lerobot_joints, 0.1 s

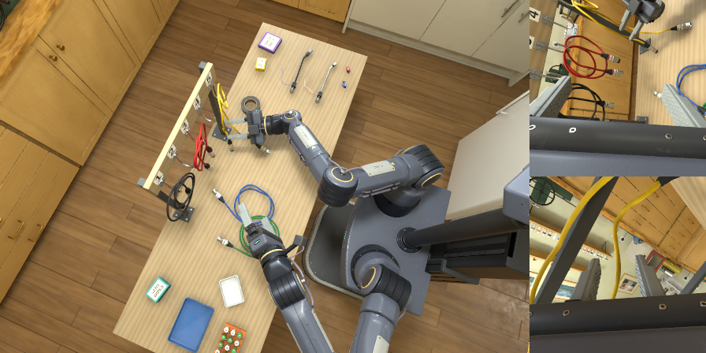R joints -44 82 -79 96 -23 -66 29, 700 -115 167, 90 37 -21, -42 69 -59, 41. L joints 78 46 110 114 130 -33 -75, 487 158 335, 64 -66 -39, -53 -1 -85, 110. Torso joints 478. Base. Camera 403 282 1222, 11 -26 -96, -93 -37 -1
{"right_j1.pos": -43.8, "right_j2.pos": 82.1, "right_j3.pos": -79.4, "right_j4.pos": 95.7, "right_j5.pos": -22.6, "right_j6.pos": -65.5, "right_j7.pos": 29.3, "right_grip.pos": 38, "left_j1.pos": 78.4, "left_j2.pos": 45.7, "left_j3.pos": 109.6, "left_j4.pos": 113.6, "left_j5.pos": 130.2, "left_j6.pos": -33.2, "left_j7.pos": -75.5, "left_grip.pos": 100, "t1.pos": 478.1, "forward.pos": 0.0, "left.pos": 0.0, "turn_left.pos": 0.0}

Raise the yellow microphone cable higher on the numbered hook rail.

{"right_j1.pos": -43.0, "right_j2.pos": 82.6, "right_j3.pos": -78.8, "right_j4.pos": 92.9, "right_j5.pos": -22.4, "right_j6.pos": -63.6, "right_j7.pos": 29.6, "right_grip.pos": 38, "left_j1.pos": 78.4, "left_j2.pos": 45.6, "left_j3.pos": 109.6, "left_j4.pos": 113.7, "left_j5.pos": 130.2, "left_j6.pos": -33.2, "left_j7.pos": -75.5, "left_grip.pos": 100, "t1.pos": 478.1, "forward.pos": 0.0, "left.pos": 0.0, "turn_left.pos": 0.0}
